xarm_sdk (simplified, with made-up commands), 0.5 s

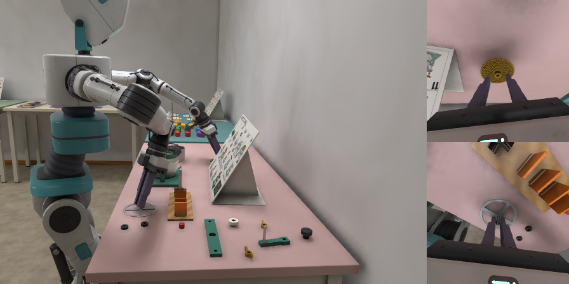R 187 -312 27, -34 -6 -94, 16 -99 0, 13. L 698 99 44, 47 -5 -88, 10 99 0, 46. Base. Camera -62 -1310 474, 45 87 -23, 89 -45 4
right.set_servo_cartesian([186.8, -312.0, 27.5, 179.9, 20.2, 9.1])
right.set_gripper_position(87)
left.set_servo_cartesian([697.9, 98.9, 43.9, -179.8, 28.0, 174.1])
left.set_gripper_position(303)
base.move(0.0, 0.0, 0.0)

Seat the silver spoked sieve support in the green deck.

right.set_servo_cartesian([188.6, -308.1, 44.6, 179.9, 20.2, 9.1])
right.set_gripper_position(2)
left.set_servo_cartesian([697.9, 99.1, 43.8, -179.8, 28.0, 174.1])
